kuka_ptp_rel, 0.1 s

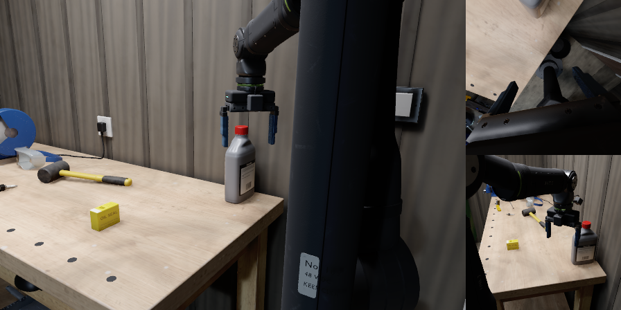R joints -47 11 91 0 78 -2, 322 318 222, 0 0 -100, 75 -67 0, 110. Camera -386 -56 394, 83 49 -25, 51 -86 2

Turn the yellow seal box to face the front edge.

PTP_REL {A1 -2.20, A2 0.71, A3 -0.15, A4 -0.08, A5 -0.83, A6 -4.30}
